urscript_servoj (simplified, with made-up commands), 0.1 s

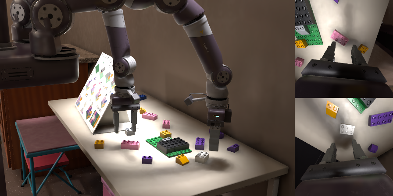R joints 22 68 11 72 0 29 19, 499 -364 71, 0 0 -100, 65 76 0, 50. L joints -52 53 27 86 0 14 129, 302 -123 73, 0 -1 -100, -97 23 -1, 50. Torso joints 837. Base. Camera -148 -1085 481, 47 84 -27, 88 -48 2
right: servoj([0.3790, 1.1855, 0.1956, 1.2546, 0.0033, 0.5019, 0.3272])
right: rq_move(118)
left: servoj([-0.9110, 0.9258, 0.4652, 1.4950, 0.0032, 0.2461, 2.2438])
left: rq_move(118)
set_torso([0.837])
set_base([0.000, 0.000, 0.0000])

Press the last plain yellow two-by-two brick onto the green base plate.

right: servoj([0.3793, 1.1823, 0.1971, 1.2585, 0.0036, 0.4989, 0.3263])
left: servoj([-0.9123, 0.9243, 0.4660, 1.4970, 0.0018, 0.2446, 2.2466])
